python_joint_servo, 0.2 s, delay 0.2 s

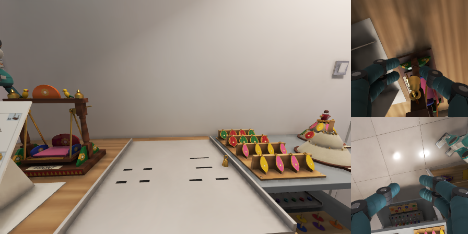R joints 5 145 -4 104 -36 71 56, 363 -407 328, 1 1 -100, -65 76 0, 29, tips 0 -24 145, 12 23 146, -12 23 147. L joints 107 136 -115 51 -76 90 -38, 9 817 224, -3 0 -100, 88 48 -2, 30, tips 0 24 146, 12 -23 147, -12 -23 147. Torso joints 476. Base. Head 46 11. Camera 173 67 284, 68 70 -20, 72 -70 0
right.servo_j([0.092, 2.539, -0.064, 1.814, -0.621, 1.238, 0.980])
right.gripper.move(0.029)
right.move_thumb(0.000, -0.024, 0.145)
right.move_index(0.012, 0.023, 0.146)
right.move_middle(-0.012, 0.023, 0.147)
left.servo_j([1.874, 2.369, -2.000, 0.884, -1.326, 1.575, -0.662])
left.gripper.move(0.030)
left.move_thumb(0.000, 0.024, 0.146)
left.move_index(0.012, -0.023, 0.147)
left.move_middle(-0.012, -0.023, 0.147)
torso.move(0.476)
base.move(0.000, 0.000, 0.000)
head.move(0.798, 0.200)

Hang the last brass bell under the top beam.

right.gripper.move(0.030)
right.move_thumb(0.000, -0.024, 0.146)
left.servo_j([1.684, 2.306, -1.701, 0.745, -1.346, 1.754, -0.885])
left.move_middle(-0.012, -0.022, 0.146)
head.move(0.796, 0.200)
